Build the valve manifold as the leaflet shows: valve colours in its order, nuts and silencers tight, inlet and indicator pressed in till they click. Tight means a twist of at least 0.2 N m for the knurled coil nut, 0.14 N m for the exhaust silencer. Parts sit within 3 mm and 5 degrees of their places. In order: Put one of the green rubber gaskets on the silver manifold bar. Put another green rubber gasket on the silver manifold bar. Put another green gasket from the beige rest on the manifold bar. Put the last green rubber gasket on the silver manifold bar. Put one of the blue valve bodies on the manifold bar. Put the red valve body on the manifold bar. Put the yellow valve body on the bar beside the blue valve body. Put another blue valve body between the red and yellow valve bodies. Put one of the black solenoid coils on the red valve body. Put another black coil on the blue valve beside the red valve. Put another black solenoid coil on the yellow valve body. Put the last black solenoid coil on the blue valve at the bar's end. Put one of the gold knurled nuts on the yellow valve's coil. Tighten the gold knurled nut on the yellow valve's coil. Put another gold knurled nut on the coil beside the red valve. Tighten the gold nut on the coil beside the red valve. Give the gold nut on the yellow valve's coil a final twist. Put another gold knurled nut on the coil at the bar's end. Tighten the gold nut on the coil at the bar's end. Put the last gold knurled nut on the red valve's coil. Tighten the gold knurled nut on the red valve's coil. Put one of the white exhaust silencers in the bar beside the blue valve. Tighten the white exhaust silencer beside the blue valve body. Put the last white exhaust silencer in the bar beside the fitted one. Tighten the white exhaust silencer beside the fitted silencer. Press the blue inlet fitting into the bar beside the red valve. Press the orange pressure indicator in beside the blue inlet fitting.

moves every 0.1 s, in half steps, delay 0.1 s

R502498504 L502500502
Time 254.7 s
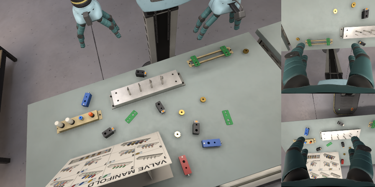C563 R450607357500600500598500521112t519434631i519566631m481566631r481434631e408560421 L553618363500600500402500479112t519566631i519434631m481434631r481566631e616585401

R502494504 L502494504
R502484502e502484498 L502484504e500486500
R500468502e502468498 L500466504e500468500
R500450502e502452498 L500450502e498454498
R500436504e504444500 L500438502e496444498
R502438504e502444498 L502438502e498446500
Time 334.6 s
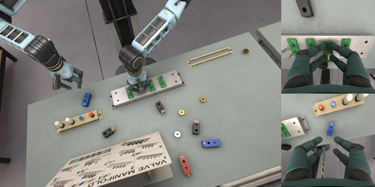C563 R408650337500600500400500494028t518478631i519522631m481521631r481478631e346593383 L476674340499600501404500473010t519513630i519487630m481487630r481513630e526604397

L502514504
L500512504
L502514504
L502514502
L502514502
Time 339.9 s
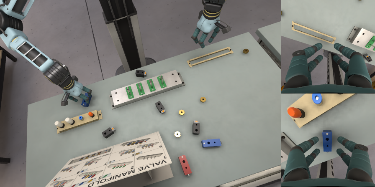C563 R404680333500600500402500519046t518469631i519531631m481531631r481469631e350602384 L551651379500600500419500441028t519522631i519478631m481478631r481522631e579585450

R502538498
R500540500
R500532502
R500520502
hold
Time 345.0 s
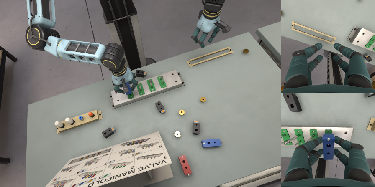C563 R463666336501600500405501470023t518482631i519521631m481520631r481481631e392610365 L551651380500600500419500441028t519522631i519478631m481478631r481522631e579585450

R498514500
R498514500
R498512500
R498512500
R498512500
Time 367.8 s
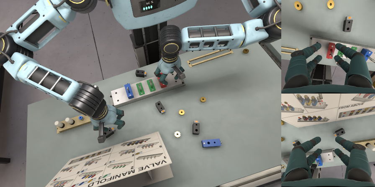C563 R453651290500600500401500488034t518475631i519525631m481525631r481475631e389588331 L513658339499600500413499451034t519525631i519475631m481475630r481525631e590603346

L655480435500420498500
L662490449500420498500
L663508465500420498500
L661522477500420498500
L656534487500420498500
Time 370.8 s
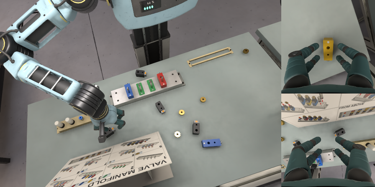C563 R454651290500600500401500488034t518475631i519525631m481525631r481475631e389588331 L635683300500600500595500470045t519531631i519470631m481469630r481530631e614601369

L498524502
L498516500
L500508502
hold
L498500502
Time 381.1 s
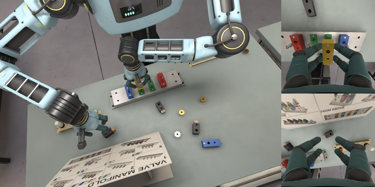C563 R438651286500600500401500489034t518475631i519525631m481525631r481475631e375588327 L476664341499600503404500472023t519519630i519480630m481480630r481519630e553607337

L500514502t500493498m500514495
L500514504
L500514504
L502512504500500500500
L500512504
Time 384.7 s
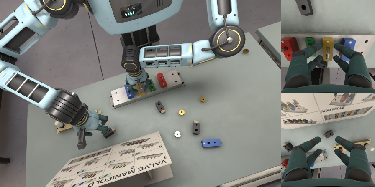C563 R438651286500600500401500489034t518475631i519525631m481525631r481475631e374588327 L476673341499600503404500472029t519523630i519477631m481477630r481522630e553610339

L539418466500526498500m500498500r500502500
L567436441500546498500
L591452422498562498500t500501501m500498501r500502501
L606470407498574500500
L610484403498578500500i500499500
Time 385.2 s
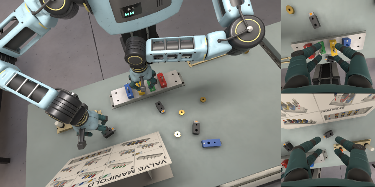C563 R438651286500600500401500489034t518475631i519525631m481525631r481475631e375588327 L485657332499600503400500494033t519525631i519475631m481475631r481525631e562600335

L610506403498578498500
L608526403498578498500
L608542403498578498500
L608550405498580500500
L608554405496580500500
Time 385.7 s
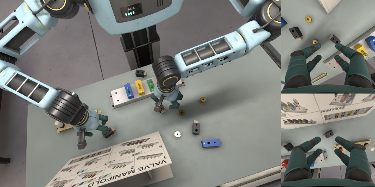C563 R439651286500600500401500489034t518475631i519525631m481525631r481475631e374588327 L506658313501600502410500544034t519525631i519475631m481474631r481526631e577592339

L608556405496580502500
L608554405496580502500
L608554407498580500500
L606554407496578500500
L600552411496574500500
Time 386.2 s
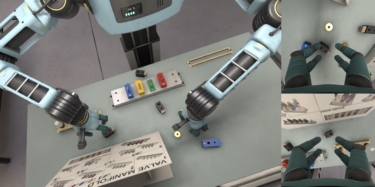C563 R439651286500600500401500489034t518475631i519525631m481525631r481475631e374588327 L531671290500600501455499589034t519525631i519475631m481474631r481526631e581592342

L583542426496562500500
L562530447498546500500
L537516470498528500500
hold
hold
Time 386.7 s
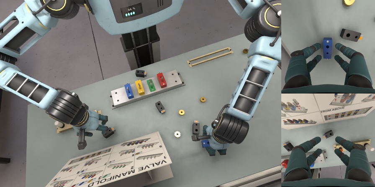C563 R439651286500600500401500489034t518475631i519525631m481525631r481475631e374588327 L547679275500600501495499600034t519525631i519475631m481474631r481526631e576596340

hold
hold
L498506506498498498500t500506500i500494501m500495500r500505500
L496512508498496498500
L496520508i500495500
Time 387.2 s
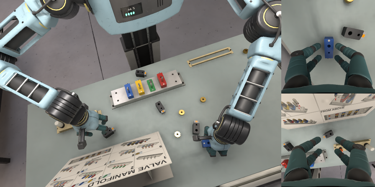C563 R438651286500600500401500489034t518475631i519525631m481525631r481475631e374588327 L547680274500600500497500600036t519526631i519474631m481473631r481526631e576596340

L498526506
L500530504
L500530502
L500524502
L502516502
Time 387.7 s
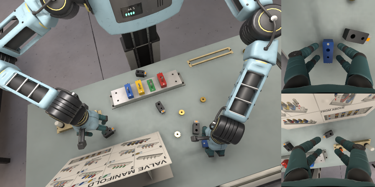C563 R438651286500600500401500489034t518475631i519525631m481525631r481475631e374588327 L547685275501600500496500600046t519531631i519469631m481470631r481530631e574599340

hold
hold
hold
Lt500494500i500506500m500506500r500494500
Lt500488500i500512500m500512500r500488500
Lt500487500i500512500m500512500r500487500
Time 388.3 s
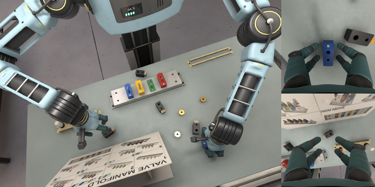C563 R438651286500600500401500489034t518475631i519525631m481525631r481475631e374588327 L547688275501600499496501600044t519530631i519470631m481470631r481529631e573600340

Lt500494500i500511500m500506500r500494500
Lt500498500i500502500
Lt500495498i500506498m500507497r500493497
Lt500491496i500512495m500514495r500486495
Lt500488495i500517493m500518493r500482493
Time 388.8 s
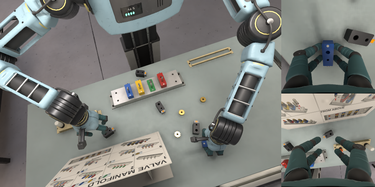C563 R438651286500600500401500489034t518475631i519525631m481525631r481475631e374588327 L547688275501600499496501600024t519519631i519479631m481480631r481520631e573600340

Lt500489496
L500490504i500516494
L498480506500498500500
L489456515500490500500
L475436527500478500500
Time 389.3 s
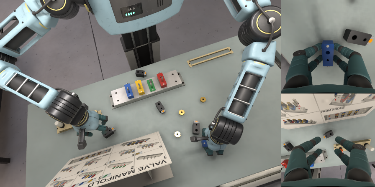C563 R438651286500600500401500489034t518475631i519525631m481525631r481475631e374588327 L547686275501600500495501600022t519518630i519480631m481480631r481519631e574599340

L454420548500458500500
L433414567500440502500
L418412584500426502500
L410412590500420502500
L408414592502418502500
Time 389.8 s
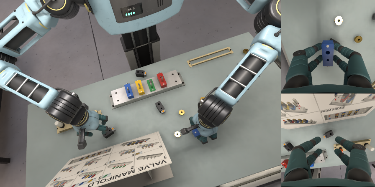C563 R438651286500600500401500489034t518475631i519525631m481525631r481475631e374588327 L535669287501600498459502591022t519518630i519480631m481480631r481519631e582592342

L406418594502418502500
L408432600502418502500
L409452608502418502500
L411478618502418502500
L411496624502418502500
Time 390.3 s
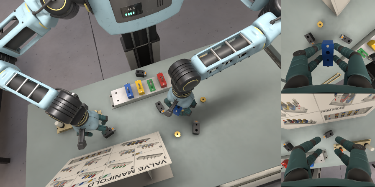C563 R438651286500600500401500489034t518475631i519525631m481525631r481475631e374588327 L515655307501600499415501552022t519518630i519480631m481480631r481519631e583588342

L412508630502418502500
L414512630502418502500
L417514626502420502500
L423516618502426502500
L440516593500442502500
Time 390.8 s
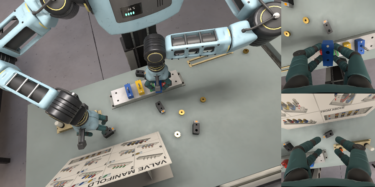C563 R438651286500600500401500489034t518475631i519525631m481525631r481475631e374588327 L497657334501600499400500495022t519518630i519480631m481480631r481519631e574596339

L459514564500460502500
L480510535
hold
hold
hold
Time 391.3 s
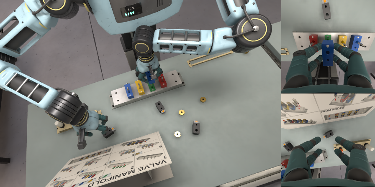C563 R438651286500600500401500489034t518475631i519525631m481525631r481475631e375588327 L490659344500600499404500473022t519518630i519480631m481480631r481519631e566603338

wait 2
L502502502502500500500
L502504500502502500500
L502508500
L500510502
L500512504
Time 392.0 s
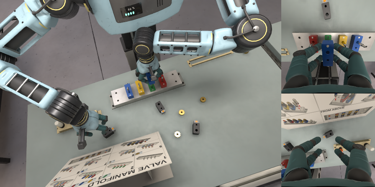C563 R438651286500600500401500489034t518475631i519525631m481525631r481475631e375588327 L490660344500600500404500473022t519518630i519480631m481480631r481519631e566603338

L500514504
L502514502
L502514502
L502512502
L502512504e498512506
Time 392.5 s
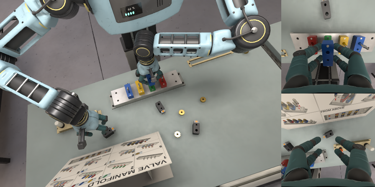C563 R438651286500600500401500489034t518475631i519525631m481525631r481475631e374588327 L490664344500600500404500473022t519518630i519480631m481480631r481519631e566604339

L502512504
L502514504
L500514502
L500514502t500491497i500517494
L502514502
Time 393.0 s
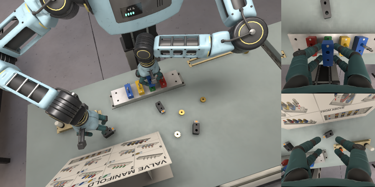C563 R438651286500600500401500489034t518475631i519525631m481525631r481475631e374588327 L490667344500600501404500474022t519518630i519480631m481480631r481519631e566606340

L502512502
L502512504
L502512504
L502514502
L502514502
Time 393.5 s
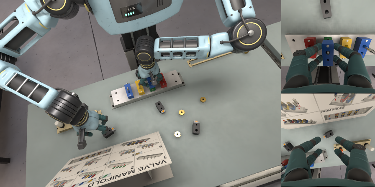C563 R438651286500600500401500489034t518475631i519525631m481525631r481475631e375588327 L490670344500600500404500474022t519519630i519480631m481480631r481519631e566607340

L502514502
L502512504
L502512504
L502514502
L502514502
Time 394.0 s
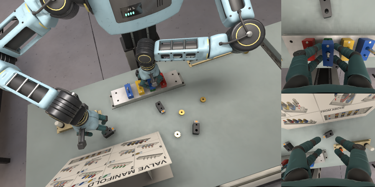C563 R438651286500600500401500489034t518475631i519525631m481525631r481475631e375588327 L490673344500600500404500473022t519519631i519480631m481480631r481519631e566608341

L502514502
L502512504
L502514504
L502514502
L502514502
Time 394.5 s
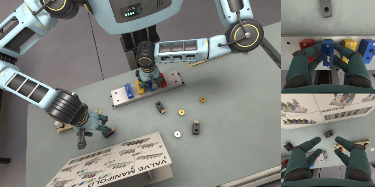C563 R438651286500600500401500489034t518475631i519525631m481525631r481475631e375588327 L490676344500600500404500473022t519519631i519480631m481480631r481519631e565609342

L502512502
L502510504
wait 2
L500502502t500492498i500513495m500513495r500487495
L500498502t500497500i500505499m500505499r500495499
L500486502t500501500i500499500m500499500r500501500
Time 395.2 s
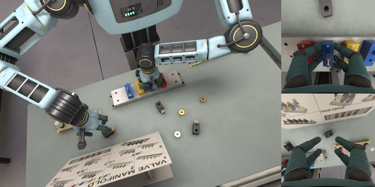C563 R438651286500600500401500489034t518475631i519525631m481525631r481475631e375588327 L490678344500600501404500474023t519519631i519480631m481480631r481519631e565610342

L502470502t500503500i500497500m500497500r500503500
L502440502t500504500i500496500m500496500r500504500
L506416498
L517408483500504500500t500502500r500503500
L534412462500510498500t500502500m500498500
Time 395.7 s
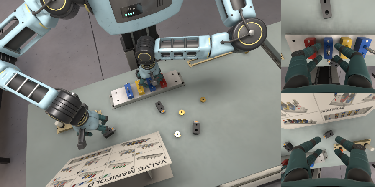C563 R438651286500600500401500489034t518475631i519525631m481525631r481475631e374588327 L490668343499600500404499473031t519523631i519476631m481476631r481524631e566607340

L559428435500516498500
L580448412500520498500
L594480400500522500500
L595510396500524500500i500499500
L595538396500524500500
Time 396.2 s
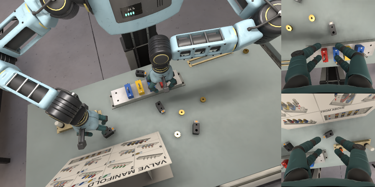C563 R438651286500600500401500489034t518475631i519525631m481525631r481475631e374588327 L504656327500600501401500486034t519525631i519475631m481475631r481525631e578597341

L593556396498524500500
L593566396498524498500
L594570398498524500500
L594570400498524500500
L590568404496524500500
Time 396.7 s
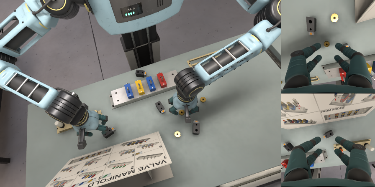C563 R438651286500600500401500489034t518475631i519525631m481525631r481475631e374588327 L523669304500600501400500504034t519525631i519474631m481475631r481525631e585595345

L575556421496520498500
L555542441496514498500
L531524469
L513510487498504500500
hold
